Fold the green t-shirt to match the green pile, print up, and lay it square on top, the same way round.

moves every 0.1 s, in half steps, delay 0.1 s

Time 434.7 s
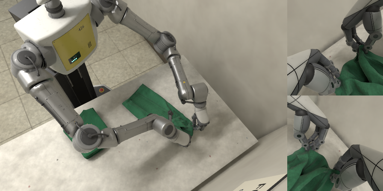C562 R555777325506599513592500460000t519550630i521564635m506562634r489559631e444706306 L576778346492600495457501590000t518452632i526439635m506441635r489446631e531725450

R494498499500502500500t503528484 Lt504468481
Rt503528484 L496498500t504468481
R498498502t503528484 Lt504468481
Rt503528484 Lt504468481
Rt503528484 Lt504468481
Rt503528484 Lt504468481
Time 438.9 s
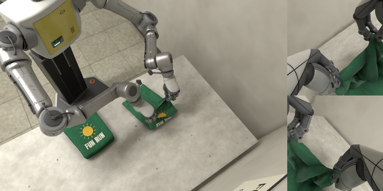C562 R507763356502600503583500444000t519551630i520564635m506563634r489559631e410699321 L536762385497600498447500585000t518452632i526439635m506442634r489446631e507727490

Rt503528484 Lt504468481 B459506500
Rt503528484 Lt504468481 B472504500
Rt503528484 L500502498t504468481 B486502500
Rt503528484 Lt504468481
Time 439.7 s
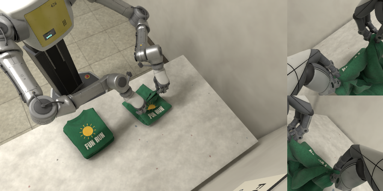C562 R497763366502600503583500444000t519551630i520564635m506563634r489559631e397700334 L525763395497600498448500585000t518452632i526439635m506442634r489446631e494727503

Rt503528484 Lt504468481
Rt503528484 Lt504468481
Rt503528484 Lt504468481
Rt503528484 Lt504468481
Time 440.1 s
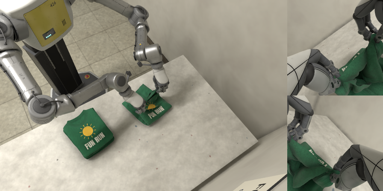C562 R496763366502600503583500444000t519551630i520564635m506563634r489559631e397700334 L525763395497600498448500585000t518452632i526439635m506442634r489446631e494727504

Rt503528484 Lt504468481
Rt503528484 Lt504468481
Rt503528484 Lt504468481
R496500502t503528484 L496500502t504468481
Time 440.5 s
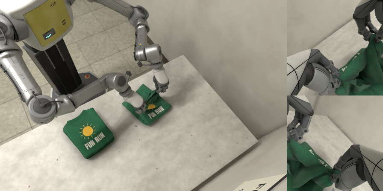C562 R496763366502600503583500444000t519551630i520564635m506563634r489559631e397699334 L525763395497600498448500585000t518452632i526439635m506442634r489446631e494727504

R494504503498500498500t503528484 L493504505496500498500t504468481
R491510507495500493500t503528484 L487510513492500495500t504468481
R487518511493500489500t503528484 L482516520491498493500t504468481
R482524514491500487500t503528484 L477520524489498493500t504468481
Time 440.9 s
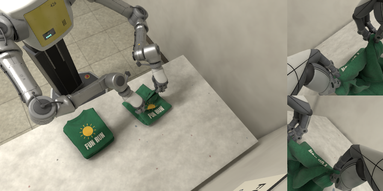C562 R496764367505600500582496444000t519551630i520564635m506563634r489559631e396701334 L523765397499600495447504585000t518452632i526439635m506442634r489446631e493729506

R480528514490500485500t503528484 L473526527485498490500t504468481
R480530516490500485500t503528484 L471530529483498490500t504468481
R480528518490500485500t503528484 L471530529483498490500t504468481
R478528518490500485500t503528484 L473528527483500490500t504468481
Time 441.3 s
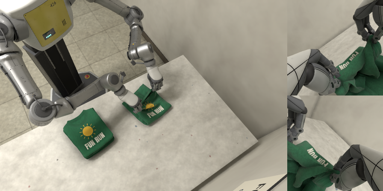C562 R492771370517598492581482445000t519551630i520564635m506563634r489559631e392711335 L518771403507598483447518583000t518452632i526439635m506442634r489446631e484740518

R478528518490500485500t503528484e485536508 L473528525485500490500t504468481
R480526516492500485500t503528484e487532509 L473528525487498491500t504468481
R480526514492500485500t503528484e487532509 L475528523487498491500t504468481
R481526512491500487500t503528484 L477528524487498491500t504468481
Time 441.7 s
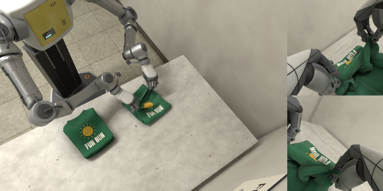C562 R489776373526596487579471446000t519551630i520564635m506563634r489559631e390716336 L514776407513596474448529580000t518451632i526439635m506442634r489446631e477746525

R483524512491500489500t503528484 L480526520487498493500t504468481
R485522510493500489500t503528484i501476490 L482522516489498493500t504468481
R487520509495500491500t503528484 L486520515492500495500t504468481
R489516509495500493500t503528484 L487518513494500495500t504468481
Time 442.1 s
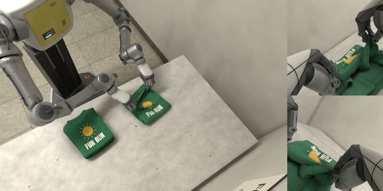C562 R486781375534592481576462448000t519551631i520565635m506563634r489559631e387723338 L510781410518592466449538577000t518451632i526439635m506442634r489446631e466754531

R491512507496500496500t503528483 L489514509494500497500t504468481
R494510503t503528483 L491512507496500498500t504468481
R494508501498500498500t503528483 L495506506498500498500t504468481
R496504502t503528483 L498504504498500498500t504468481
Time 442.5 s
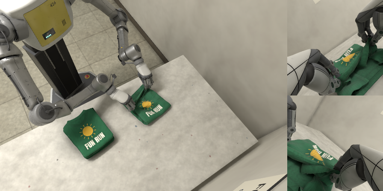C562 R485784377536591479575458449000t519551630i520565635m506563634r489559631e386726340 L508784412520591463449542576000t518451632i526439635m506442635r489446631e460757533

Rt503528483 Lt504468481
Rt503528483 Lt504468482
Rt503528483 Lt504468482
Rt503528483 Lt504468481
Rt503528483 Lt504468481i495524489
Rt503528483 Lt504468481
Rt503528483 Lt504468481
Rt503528483 Lt504468481
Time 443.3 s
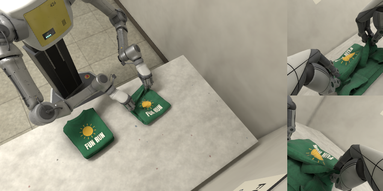C562 R485784377537591479575458449000t519551630i520565635m506563634r489559631e386727340 L508784412521590463450542575000t519451632i525438636m506442635r489446631e459757533

Rt503528483 Lt504468481i496525488r500501500
Rt503528483 Lt504468481
Rt503528483 Lt504468481
Rt503528483 Lt504468481
Rt503528483 Lt504468481
Rt503528483 Lt504468481
Rt503528483 Lt504468481
Rt503528483 Lt504468481
Rt503528483 Lt504468481
Rt503528483 Lt504468481
Rt503528483 Lt504468481
Rt503528483 Lt504468481
Rt503528483 Lt504468481
Rt503528484 Lt504468481
Rt503528484 Lt504468481
Rt503528483 L498498500t504468481
Rt503526485i501477490m500490495 L498498500502500500500t504469481
R498498500502500502500t501519491i502481493m500492497 L498498500504500502500t502476487i497520491m500509496r500498500
R498498500504500504500t501514493i502484494m500494497 L498498500504500502500t500493497i499510496m500503499r500495500
R498498500504500504500t500509496i502486495m500495498r500501500 L498498502504500502500t498509502i501500499m501495500r500491500
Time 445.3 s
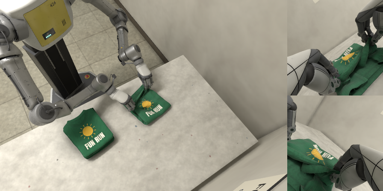C562 R485784377536591480576459449000t519551631i522564635m506563635r489559631e386727340 L508784412520591464449541576000t518451632i523438636m506442635r489446631e460757533

R498498500504500504500t499498501i501494498m501498499r500503500 L498498502506500503500t498509503i502501500m500497501r500494500
R498498500504500504500t497486503i502502500m501504500r500508500 L498496502506500503500t498513503i501498500m501494501r500493500
R498498500504500504500t498487503i501500500m501501500r500505500 L498496500506500505500t499508501i500498500m500498500r500497500
R496498500504500504500t497484503i501505501m500504501r500506500 L496498500504500504500t499506500i500495500m500495500r500495500
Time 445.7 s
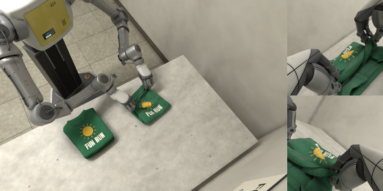C562 R485784377532593483577464448008t517540633i525564635m507565635r489565631e386726340 L508784412517593468448536577011t516463635i525437635m507436636r489436631e463755532

R496498502504500504500t499494501i500502500m500501500r500502500e508488499 L496498500506500503500t500499500i500499500m499500500r500499500
R496498502503500506500t499495500i500505500m500504500r500504500e508490499 L496498502506500503500t500501500i500497500m500497500r500497500
R498496504503500506500t500501500i500501500m500501500r500501500e508492499 L496496502506500503500i500499500m500499500r500499500
R496498504503500506500t500498500i500504500m500504500r500503500 L496498504506500505500t499505500i500495500m500495500r500495500
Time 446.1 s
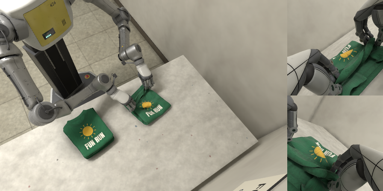C562 R484784377529595485578468447019t516533634i525568635m507568635r489568631e387724339 L508785413515594471447533579014t516464635i525434635m506434635r489434631e465754532

R493498505505500507500t500499500i500502500m500501500 L496496504508500505500t500501500i500499500m500499500r500499500
R489500511507500511500t499496500i500505500m500505500r500505500 L491498507511500507500t500503500i500497500m500497500r500497500
R484500516507500511500t500499500i500501500m500501500r500501500 L485500510511500507500t500500499i500499500m500499500r500499500
R480500520507500511500t499497500i500503500m500503500r500503500 L480500514511500507500t499504500i500496500m500496500r500496500
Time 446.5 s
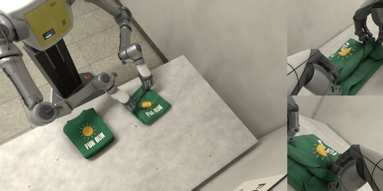C562 R483784379523597489580475446025t515530634i525571635m507571635r489572631e387723339 L507785414511597477446525580020t516468635i525431635m506431635r489431631e468752532

R478502522509500511500t500499500i500501500m500501500r500501500 L480500518511500507500t500501500i500499500m500499500r500499500
R477500524509500511500t500497500i500502500m500502500r500502500 L482498518511500507500t499504500i500497500m500497500r500497500e522480502
R477500524507500511500t500499500 L482498516511500507500t500501500i500499500m500499500r500499500e520480502
R478498522505500509500t500498500i500501500r500501500 L480498514509500507500t500503500i500497500m500497500r500497500e512488501
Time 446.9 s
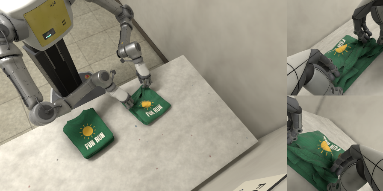C562 R478785384515599494582484445029t515528634i525573635m507573635r489574631e387723339 L503785418507599485445516582026t515470634i525428635m506428635r489428631e471749533

R477498524503500506500i500501500r500501500 L480498516506500505500t500501500i500499500m500499500r500499500
R477498524504500504500m500501500r500501500e506500503 L480498516506500503500t500502500i500498500m500498500r500498500
R477496526504500504500t500499500i500501500r500501500 L480496516506500503500m500499500
R480496520504500504500 L483494512504500504500
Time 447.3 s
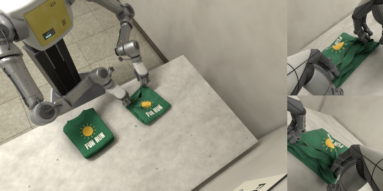C562 R474785389511599497582489444031t515527634i525574635m507574635r489575631e388723339 L499785421503599489445511582030t515472634i525426635m506426635r489425631e472748534

R482498516503500506500t500499500i500501500m500501500r500501500 L487494511504502504500t500501500i500499500m500499500
R489492509503498506500t500498500i500502500m500502500r500502500 L493490507506502503500t500502500i500498500m500498500r500498500
R494484503504496504500t500499500i500501500m500501500r500501500 L497484506506502503500t500501500i500499500m500499500r500499500
R494468497504494504500t500497500i500503500m500503500r500503500 L502470502506502503500t499503500i500497500m500497500r500497500
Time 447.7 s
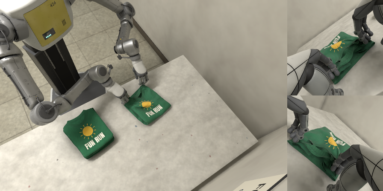C562 R471783392507600500583494445034t514526634i525576635m507576636r489577632e388723339 L497783423500600493445506583033t515474634i525424635m506424635r489424631e473746535

R492456495503494506500t500499500i500501500m500501500r500501500 L504454500506504503500t500501500i500499500m500499500r500499500
R491446493503494506500t499496500i500503500m500503500r500503500e504458478 L506444499506504503500t499504500i500496500m500496500r500496500
R493444491502494504500t500499500i500501500m500501500r500501500e504456478 L508444497506502505500t500501500i500499500m500499500r500499500
R493452493502496504500t500497500i500503500m500502500r500503500e502464482 L508454497t499503500i500497500m500497500r500497500
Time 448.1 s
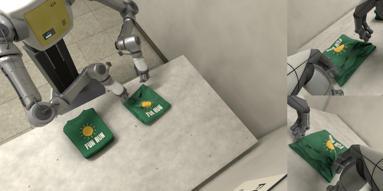C562 R470775391503600502585498448039t514523634i525578635m507578636r489579632e388718336 L498775423499600496447502585039t514476634i525422635m506422635r489421631e478741534

R494466495e501474488 L504466498504502502500
R496480498e501486494 L502478498
R498492500500498500500 L500490500
hold
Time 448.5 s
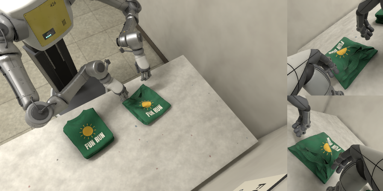C562 R469769390502600503586500449042t514521634i525580635m507580636r488581632e388712333 L500769423497600498447500585042t514478634i525420635m506420636r489419631e483737532

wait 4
L498500498
hold
hold
hold
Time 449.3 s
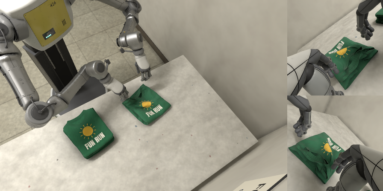C562 R469769390502600503587500450042t514521634i525580635m507580636r489581632e388712333 L500769423497600498447500585043t514478634i525420635m506419636r489419631e483737532

R504500496498502498500r500499500 L501500494496498498500
R515504492496502496500t500501500i500499500 L506506485494498495500i500501500m500501500r500501500
R528512487493500491500 L511512475493498491500
R534516486489500489500t500502500m500499500r500499500 L513516469489496489500t500499500i500502500m500502500r500502500
R534520484488502485500t500503500i500499500m500498500 L513522469485494486500t500495500
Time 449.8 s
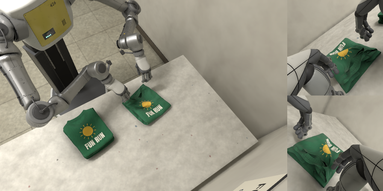C562 R474771388506600499586494450041t514522634i525580635m507580636r489580632e390714335 L502771419501600494446506584042t514478634i525420635m506420635r489420631e481741529

R532522487488502483500t501508499i499497500m499497499r500499500 L511526471485494486500t501491498i499504499m500502499
R521526492489502487500t500501500i499500500m500499500e506520515 L506528479487496489500t500499500i500501500m500501500
R509528495493502491500t500498500i500499500e505516513 L503528486491496491500
R502530498m500501500 L503530494
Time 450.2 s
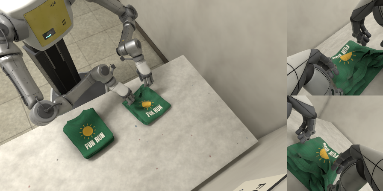C562 R480775385514599492585483449034t515527634i524578635m506577635r489579632e391717337 L505776413509599486444516581033t515472633i525423635m506422635r489421631e476746528

R500532498 L500528496t500502500
R500528498 L500528498
R500528500 L500526498
R498524502 L498522500
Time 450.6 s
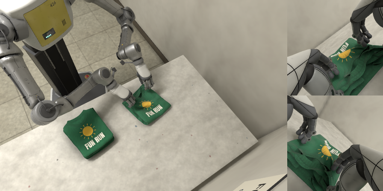C562 R481782385516598490584481449038t514523634i525578635m506578635r489579632e390721339 L506782412511598484444519581038t514476634i525422635m506422635r489421631e472749527

R498520500 L498518500
R498518500e502506504 L498518500
R498518500e504504504 L498516500
R498514500 L498514502
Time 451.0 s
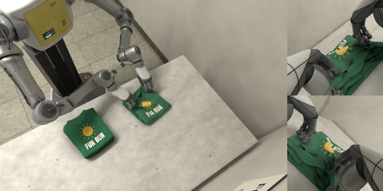C562 R481787385516598490584481449038t514523634i525578635m506578635r489579632e390723340 L506787412511598484444519580038t514476634i525422635m506422635r489421631e470751527

R498510500 L498510502
R498506500 L498508500
R498504500i500501500
L498502500
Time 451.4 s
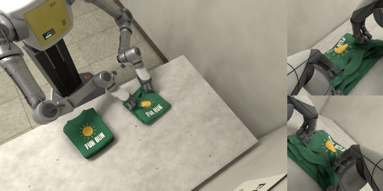C562 R481789385516598490584481449038t514524634i525578635m506578635r489579632e390724341 L506789412511598484444519580038t514476634i525422635m506422635r489421631e469752527

hold
R498502500 Lt500501501i499499500
hold
Ri500499500m500499500r500499500 Lt500501500r500501500
Rt500504500i500498500r500496500 Li500501500
R498502500498500498500t501510498i500495499m500497499r500495500 Lt500498500m500502500r500502500
Rt502520495i499490498m500494499r500495500 L498502500498500498500t500496500m500501500r500504500
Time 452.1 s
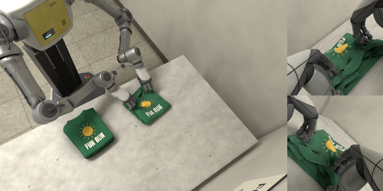C562 R481789385516598490584481449036t514526634i525577635m506578635r489577632e390724341 L506789412511598484444519581038t514476634i524422635m506422635r489422631e470752527

R498502498498500498500t503528491i498484496m500491498r500496500 L498502500496500498500t501486498i500507499m500504499r500505500
R498500498498500496500t503528489i498483495m500490497r500497500 L498502500496500498500t503473491i499515496m500508497r500505500
R498500500498500496500t501522490i499484495m500490497r500496500 L498502500496500498500t504463485i498522493m500513496r500504500
R498500500498500496500t500513494i499487496m500493498r500496500 L498500498496500498500t503471487i498519494m500512497r500504500
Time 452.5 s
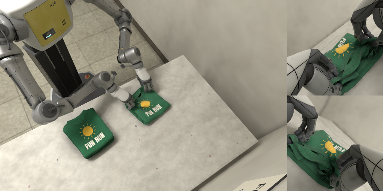C562 R481790385519598489584478450004t519548628i524567633m506570633r489572632e389725341 L506790412512598482444521580010t518456629i524432633m506428634r489427631e468753527

R498498500496500496500t500513494m500493498r500496500 L498498500496500498500t501482492r500504500
Rt500514495i499486496m499492499r500496500 L498500500496500498500t501483491i499516495m500507498r500505500
R500500500498500498500t501517493i499484495m499491498 L500500500496500498500t501481491i499517495m500508498r500505500
R500500500498500496500t501519491i498482494m500490497r500497500 L500500500496500498500t501482492r500504500
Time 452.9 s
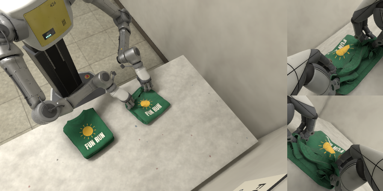C562 R481789384521597487583476450002t519549629i524566634m506568634r489567632e389726342 L506790412514597480445525580000t519450628i524434633m507435633r489433631e467754528

R498500500498500496500t502522489i498481493m500489496r500497500 Lt501480490i498518493m499509497r500503500
R498500500498500496500t502522489r500497500 L498500500498500498500t501479490i498519493m499510497r500504500
R500500500496500498500t502523488i498480492m499489496r500497500 L498500498496500496500t502478489
R500500500496500498500t502525487i497479491m500488495 Lt502476487i497521492m500510496
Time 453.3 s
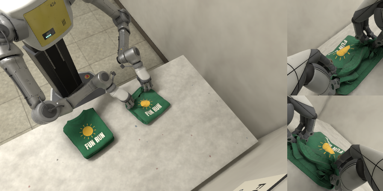C562 R481789384524596486582473450001t519549629i525565635m506567635r489563632e388727342 L506790411515596478445527579000t519450629i525435634m506436634r489437631e466754528

R500500500498500496500t502525486i497478491 L498500500496500498500t502475486i496521491m500511495r500502500
Rt502525486m500487495r500499500 L500500500t503474486i496522491m500512495r500502500
R498500500498500496500t502526486r500499500 L500500500498500498500t503474486
Rt503526486 L500500500498500498500t503474485
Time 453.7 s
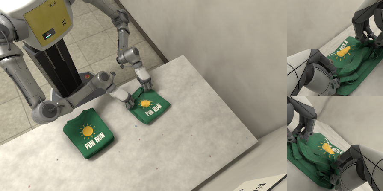C562 R482789384526595484582470451000t519549630i526565635m507566635r489561632e388728342 L506789411517595475446530578000t519450630i526436635m507437635r489440631e464756529

Rt503527486i495478491m499486494r500498500 L498502500t503473485i495523491m499513495r500502500
R500500500t503527486 Lt503473485
Rt503527485i496477490 Lt503473485i497523490
Rt503527485i497476490m499485494r500499500 Lt503472484i502525489
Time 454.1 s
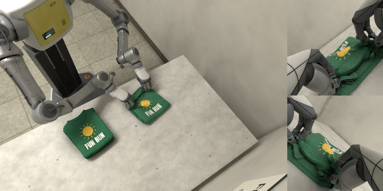C562 R482789384527595484581469451000t519549630i524565635m507566636r489559632e388728342 L506790411518595475446531578000t519450630i518435636m506439635r489442631e463756529

Rt503527485 Lt503472484
Rt503528484i497475489 Lt503472484m500512494r500501500
Rt503528484 L498500500t503471484i492521491m500513494
Rt503528484r500499500 Lt503471484r500502500
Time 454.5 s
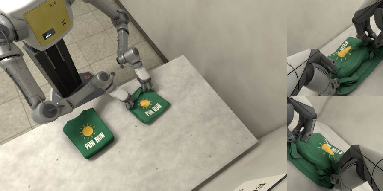C562 R482789384527595484581469451000t519549630i526564636m506565636r489559632e388728342 L506790411518595475446531578000t519450630i531440634m506438636r489443632e463756529

Rt503529484i492478490m499485493r500498500 Lt503470483i489517492m499514493
Rt503529484i490481492 Lt504469483i489518492m499515493r500502500
Rt503530484 Lt503470483i491520491
Rt503530483i490480491m500485493 Lt503470483i496525488
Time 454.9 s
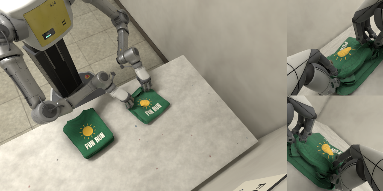C562 R482789384527595484581469451000t519550631i530562635m505564636r489557632e388728342 L506789411518595475446531578000t519449631i524436636m507438636r489445632e463756529

Rt503530483i491478490m501484493r500499500 Lt503470483i497526488
Rt503530483 Lt503470483i496526488
Rt503530483i488480491r500499500 Lt503470482
Rt503530482r500499500 Lt503470482
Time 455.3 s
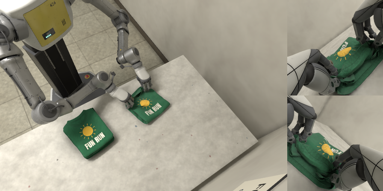C562 R482789384527595484581469451000t519550631i531561635m508565637r489556632e388728342 L506789411518595475446531578000t519449631i525436636m508437636r489445632e463756529

Rt504530482m498483492 Lt503470482
Rt504531482r500499500 Lt503470482
Rt504531482 Lt503470482
Rt504531482 Lt503470482
Rt504531482 Lt503470482
Rt504531482 L500500500t503470482
R500498502t504531482 L500496500t503470482
R500492500t504531482 L500492500t503470482
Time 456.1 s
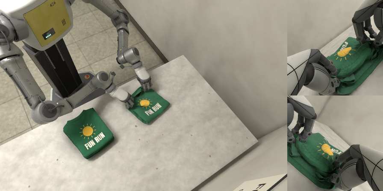C562 R482789384527595484581469451000t519550631i533560635m507565637r489555632e388728342 L506789411518595475446531578000t519449631i525436636m508437636r489445632e464756529

R500488500t504531482i488479490 L500488500t503470482m498516493
R498482500t504531482e507486495 L500482500t503470482
R498478500t504531482 L500476500t503470482
R500474498t504531482 L500474498t504470482r500501500e520486498
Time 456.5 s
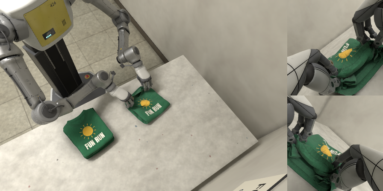C562 R482787384527595484581469451000t519550631i532560635m507565637r489555632e388727342 L507787411518595475446531578000t519449631i525436636m507438637r489445632e464755529

R502472498502500502500t504531482 L500474498502500500500t504470482e525482497
R502472496502500504500t504531482 L502472496504500502500t504470482e525482491
R505472492504500504500t504531482 L505470494506500505500t504470482
R505472492504500504500t504531482 L505470492506500505500t504470482
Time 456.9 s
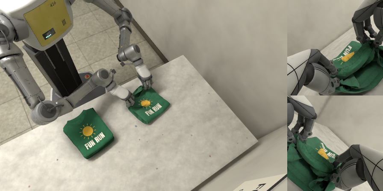C562 R482782383525596485582471451000t519550631i532560635m507565637r489555632e389723340 L508782410517596476445529579000t519449631i525436636m507438637r489446632e468752529

R505472492504500504500t504531482m499482492 L505472492506500503500t504470482
R505476494502500504500t504531482 L505478494504500502500t504470482
R503482494502500504500t504531482i489478490r500499500 L502482496t504470482
R500488496t504531482 L500488498502500500500t504470482
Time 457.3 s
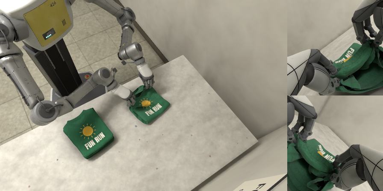C562 R484777382521597487583475450000t519550632i532560635m508564637r489555632e390719338 L509777409514597479445525579000t519449631i525436636m507438637r489446632e473749526

Rt504531481 Lt504470482
Rt504532481i491475488 Lt504470482
Rt504532481 Lt504470482
Rt504532481 Lt504470482
Rt504532481 Lt504470482
Rt504532481 Lt504470482
Rt504532481 Lt504470482
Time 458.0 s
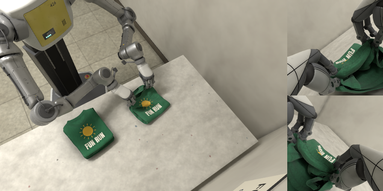C562 R484776381521597487583476450000t519550632i528562636m508564637r489554632e390718338 L509776409514597480444524580000t519449631i525436636m507438637r489446632e474748525

Rt504532481 Lt504470482
R500492500t504532481 L500492498t504470482
R502486496t504532481 L502486496t504470482
R505476492t504532481 L507476493500500502500t504470482
R507470491502500502500t504532481e511474493 L509468489502500502500t504470482
R511464487t504532481e511468491 L514460485t504470482
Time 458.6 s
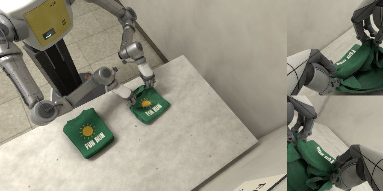C562 R485774381521597487583476450000t519550632i528562636m508564637r489554632e391717337 L510774408514597480444524580000t519449631i525436636m507438637r489446632e476747524

R514458485502500502500t504532481e511468491 L516456484502500500500t504470482
R516456484502500502500t504532481e509470491 L518456484502500500500t504470482
R516456482t504532481e509468491 L518456482504500502500t504470482
R518458480502500502500t504532481 L520456480t504470482
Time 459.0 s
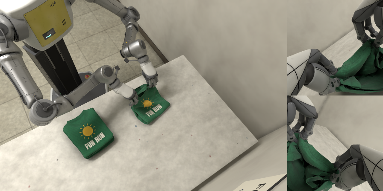C562 R488766378519598489584478450000t519550632i528562636m508564637r489554632e393711335 L513766405513597482444522580000t519449631i525436636m507438637r489446632e481742520

R518458480t504532481 L520456478t504470482
R520460478t504532481 L520458478502500500500t504470482
R520462478500500502500t504532481 L523458476t504470482
R523462476502500502500t504532481 L525458475502500502500t504470482
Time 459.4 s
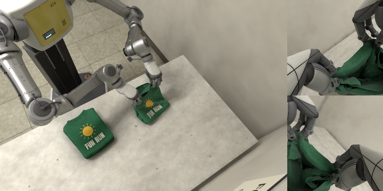C562 R492758373518598490584479450000t519550632i528562636m508564637r489554632e394704334 L518757401512598483444520580000t519449631i525436636m507438637r489446632e487737514

R523464474t504532481 L525462477502500502500t504470482
R523464474502500502500t504532481 L525462477502500500500t504470482
R523466476t504532481e514466500 L523464476502500500500t504470482
R522466478t504532481 L523466476502500500500t504470482
